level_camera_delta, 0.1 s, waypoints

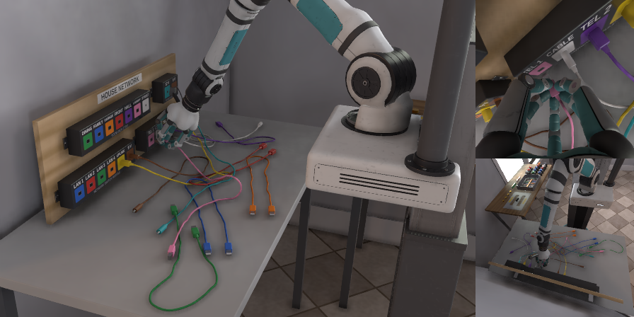R -203 642 1527, -52 84 19, 79 55 -28, 16, tips 0 -19 145, 12 -4 146, 9 12 144, -9 12 144, -13 -5 146. Base. Camera 707, 1 41 91, 100 -3 0

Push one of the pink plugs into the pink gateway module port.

R500500498500500500504t500528480i461513461m477468466r522471469l539513461 B500500500
